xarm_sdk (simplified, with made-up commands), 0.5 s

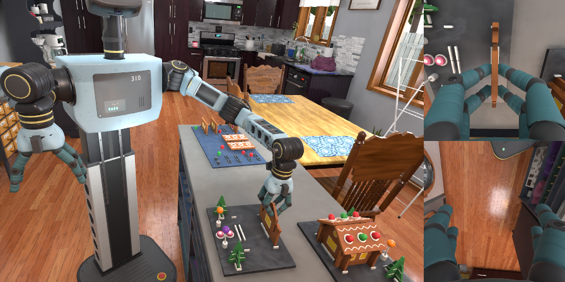R 332 -290 290, 0 0 -100, 36 93 0, 112, tips 19 -66 131, 19 66 131, -19 66 131, -19 -66 131. L 601 246 110, -4 1 -100, 51 86 -1, 2, tips 19 10 130, 19 -9 131, -19 -9 131, -19 9 130. Base. Camera 935 -371 653, -65 63 -43, 67 74 8
right.set_servo_cartesian([331.8, -290.5, 289.9, -179.9, -0.2, 159.1])
right.set_gripper_position(850)
right.move_thumb(18.6, -65.9, 131.1)
right.move_index(18.6, 65.8, 131.2)
right.move_middle(-18.6, 65.8, 131.2)
right.move_ring(-18.6, -65.8, 131.2)
left.set_servo_cartesian([600.8, 246.4, 110.3, -179.7, -2.2, 149.4])
left.set_gripper_position(17)
left.move_thumb(18.6, 9.6, 130.2)
left.move_index(18.6, -8.8, 130.6)
left.move_middle(-18.6, -9.0, 130.5)
left.move_ring(-18.6, 9.4, 130.4)
base.move(0.0, 0.0, 0.0)

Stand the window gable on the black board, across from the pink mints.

right.set_servo_cartesian([331.5, -290.4, 290.0, -180.0, -0.2, 159.1])
right.move_index(18.6, 65.7, 131.2)
right.move_middle(-18.6, 65.7, 131.2)
right.move_ring(-18.6, -65.7, 131.2)
left.set_servo_cartesian([602.3, 244.8, 107.7, -179.9, -1.3, 149.9])
left.set_gripper_position(0)
left.move_thumb(18.6, -3.0, 124.4)
left.move_index(18.6, 12.9, 118.8)
left.move_middle(-18.6, 11.8, 119.3)
left.move_ring(-18.6, -12.0, 119.1)
base.move(-0.1, 0.1, 0.0)
